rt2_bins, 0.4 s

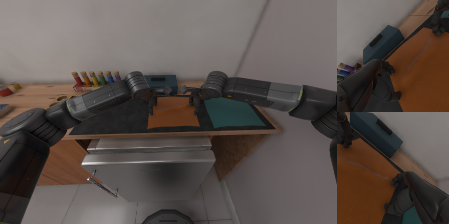R 593 -136 26, 0 1 -100, 100 8 0, 57, tips 15 10 124, 24 83 126, 6 82 125, -10 40 66, -21 39 59. L 591 80 27, 1 0 -100, -100 8 -1, 57, tips 15 -11 125, 24 -83 125, 6 -83 125, -10 -40 66, -21 -39 59. Base. Head 0 36. Camera 147 -1 415, 73 0 -68, 0 -100 0

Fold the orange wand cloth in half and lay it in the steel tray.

0 127 128 123 128 128 128 103 128 128 128 128 128 128 128 128 128 128 128 128 128 128 128 124 128 123 128 128 128 103 128 128 128 128 128 128 128 128 128 128 128 128 128 128 128 128 128 128 128 128
